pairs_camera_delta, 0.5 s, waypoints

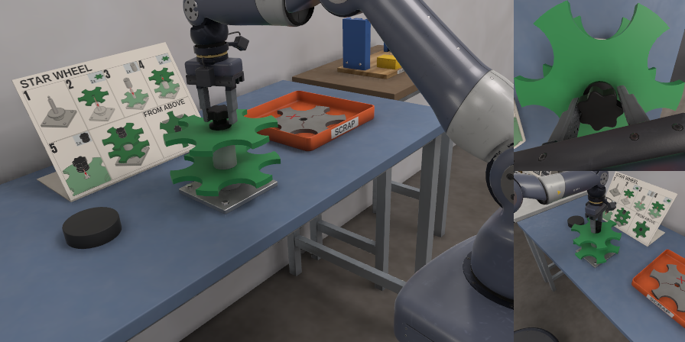R -78 -115 1049, 9 90 43, 89 12 -44, 51. Base. Camera 519, -9 -90 -43

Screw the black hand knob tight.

position x=+1 y=+1 z=-2 rotation rx=+5.4 ry=+57.1 rz=+27.5 grip=-10 | base forward=+0 left=+0 turn_left=+0.0
